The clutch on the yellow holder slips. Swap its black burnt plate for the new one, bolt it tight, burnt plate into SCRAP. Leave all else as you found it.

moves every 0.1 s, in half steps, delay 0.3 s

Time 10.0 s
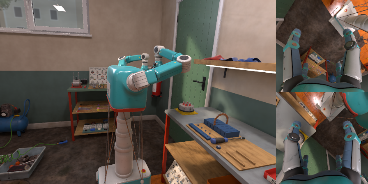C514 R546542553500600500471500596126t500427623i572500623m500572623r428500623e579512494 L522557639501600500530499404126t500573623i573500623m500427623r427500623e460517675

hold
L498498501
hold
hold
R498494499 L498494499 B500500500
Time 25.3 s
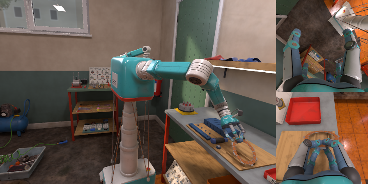C514 R628597404517567428420552530002t500492622i508500622m500508622r493500622e572517411 L526538646501600500537499407126t500573623i573500623m500427623r427500623e465508679

R494520516t500506497i489500494m500489494r510500494
R494524516t500505498i490500495m500490495r509500495
R496528514i491500495m500491495
R498528513t500504498r509500496 L498498499
R498528513i492500496m500491495
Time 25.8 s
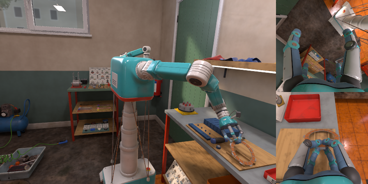C514 R627601407517567428420552530003t500491622i508500623m500508623r492500622e574520412 L526538646501600500537499407126t500573623i573500623m500427623r427500623e465508679

R497526511r509500495
R496522507i493500497m500491495
R497520505t500503498
R499516502
R499512502
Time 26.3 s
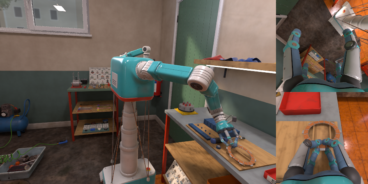C514 R627609410517567427420553530004t500491623i509500622m500509623r491500623e577526415 L525538645501600500537499407126t500573623i573500623m500427623r427500623e465507679

R499506502r509500495
hold
Rt500503499
hold
hold
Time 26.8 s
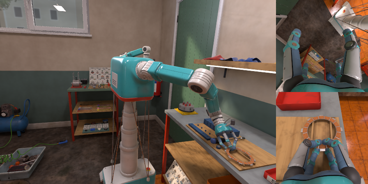C514 R626613411517567427420553530005t500491622i509500623m500509623r491500623e577528416 L525538646501600500537499407126t500573623i573500623m500427623r427500623e465507679

hold
R499498498t500505498i492500496m500492496r508500496
R497498497t500501501i498500501m500499501r501500501
Rt500503501i497500501m500497501r503500501
Rt500504500i496500500m500496500r504500500
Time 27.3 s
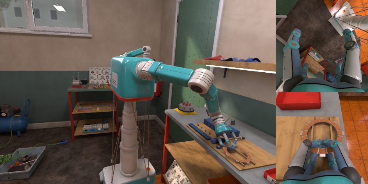C514 R626613411517567428420552530002t500492622i507500622m500507622r493500622e577528416 L526538645501600500537499407126t500573623i573500623m500427623r427500623e465507679

R500498500t500506499i495500499m500495499
Rt500505497i492500496m500492496r508500496
Rt500506497i491500496m500491496r509500496
hold
Ri491500496m500491496
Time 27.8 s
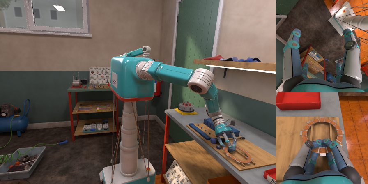C514 R626613410517567428420552530001t500493624i507500625m500508625r493500625e577528415 L526538645501600500537499407126t500573623i573500623m500427623r427500623e465507679

R499498496
R500498492
R501498489i491500495
R502496491
R501496496i492500495m500492495
